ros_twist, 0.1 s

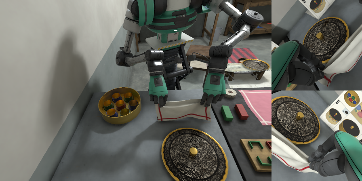R 442 -275 128, 0 -1 -100, 97 -26 0, 0, tips 15 36 126, 24 46 124, 7 48 126, -10 43 56, -22 42 51. L 512 -103 128, -1 -1 -100, -77 64 0, 0, tips 14 -36 126, 24 -48 125, 6 -48 126, -10 -43 56, -22 -42 51. Base. Camera 838 -465 586, -75 15 -64, 29 95 -12

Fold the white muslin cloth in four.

right_twist: {linear: {x: -0.095, y: 0.043, z: -0.065}, angular: {x: 0.00, y: 0.00, z: 0.00}}
right_gripper: {position: 0.000}
right_thumb: {thumb_x: 0.000, thumb_y: 0.000, thumb_z: 0.000}
right_index: {index_x: 0.000, index_y: 0.000, index_z: 0.000}
right_middle: {middle_x: 0.000, middle_y: 0.000, middle_z: 0.000}
right_ring: {ring_x: 0.000, ring_y: 0.000, ring_z: 0.000}
right_little: {little_x: 0.000, little_y: 0.000, little_z: 0.000}
left_twist: {linear: {x: -0.096, y: 0.039, z: -0.059}, angular: {x: 0.00, y: 0.00, z: 0.00}}
left_gripper: {position: 0.000}
left_thumb: {thumb_x: 0.000, thumb_y: 0.000, thumb_z: 0.000}
left_index: {index_x: 0.000, index_y: 0.000, index_z: 0.000}
left_middle: {middle_x: 0.000, middle_y: 0.000, middle_z: 0.000}
left_ring: {ring_x: 0.000, ring_y: 0.000, ring_z: 0.000}
left_little: {little_x: 0.000, little_y: 0.000, little_z: 0.000}
cmd_vel: {linear: {x: 0.000, y: 0.000}, angular: {z: 0.00}}
